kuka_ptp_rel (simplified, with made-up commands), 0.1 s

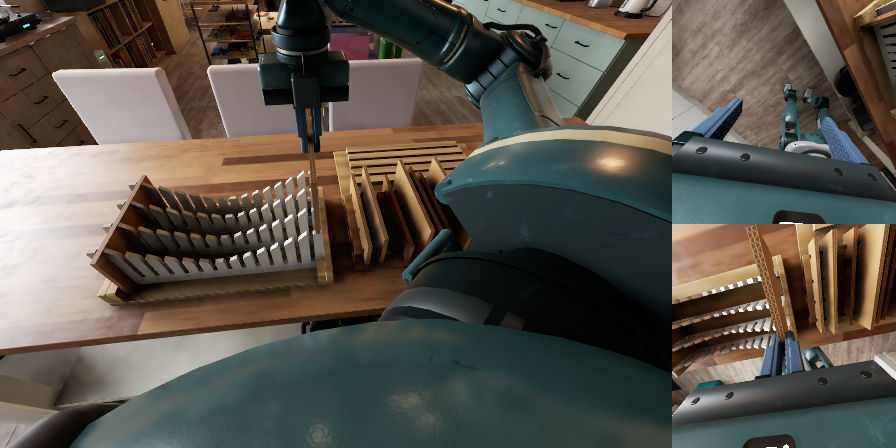R joints 91 66 -65 117 102 -112 93, 374 -295 235, 0 0 -100, -63 -77 0, 7. L joints 125 62 -90 123 121 -106 65, 319 243 295, 0 0 -100, 0 -100 0, 110. Torso joints 456. Base. Head -46 49. Camera 84 -56 466, 46 -47 -75, -72 -70 0

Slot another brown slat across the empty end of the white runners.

R: PTP_REL {A1 1.42, A2 -0.14, A3 -2.33, A4 -0.13, A5 0.01, A6 1.19, A7 -0.02}
R: GRIP(0.0)
L: PTP_REL {A1 -0.03, A2 -0.04, A3 0.00, A4 -0.05, A5 -0.02, A6 -0.01, A7 -0.02}
